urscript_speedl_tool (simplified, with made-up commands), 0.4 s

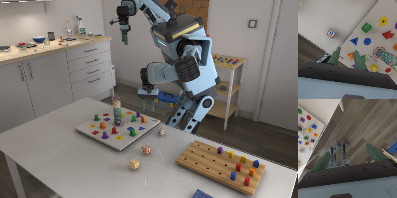R -180 352 1774, 0 100 0, -24 0 97, 110. L -14 639 1255, -2 99 -13, -99 0 17, 42. Base. Camera 778, -1 42 91, 100 1 0

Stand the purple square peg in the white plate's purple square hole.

right: speedl(in_tool([0.000, 0.000, 0.000, 0.00, 0.00, 0.00]), a=5)
right: rq_move(0)
left: speedl(in_tool([0.153, -0.187, 0.024, 0.09, 0.14, -0.63]), a=5)
left: rq_move(158)
set_base([0.000, 0.000, 0.000])
